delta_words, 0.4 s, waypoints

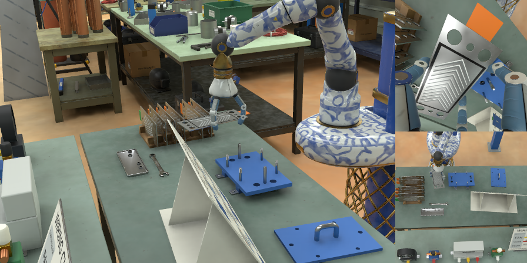R 58 578 1526, -2 100 0, 47 1 -89, 104, tips 0 -70 146, 46 30 147, -46 31 147. Base. Camera 703, -2 37 93, 100 5 0

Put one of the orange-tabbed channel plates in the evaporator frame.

R right 33 down 3 near 65 ccw 33 close 15t500510501i496494500m504494500
